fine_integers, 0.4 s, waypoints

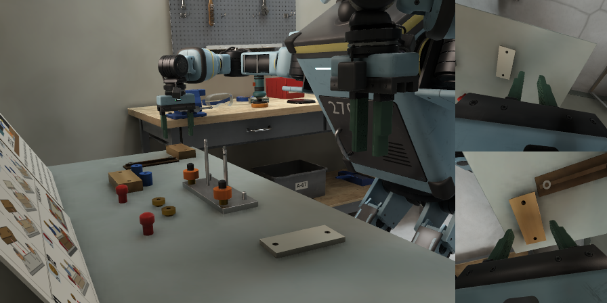R 421 -458 73, 0 0 -100, 100 -7 0, 72. L 442 368 168, 0 0 -100, 0 100 0, 27. Base. Camera 864 785 290, -43 -88 -21, -89 45 -5
42108,-45812,7260,-22918,-21445,-44,7169,44158,36834,16835,78,31378,46,2691,0,0,0

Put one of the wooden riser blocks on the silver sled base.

41756,-47130,6260,-22382,-22060,85,7169,44199,36831,16819,77,31383,57,2691,1,-3,0
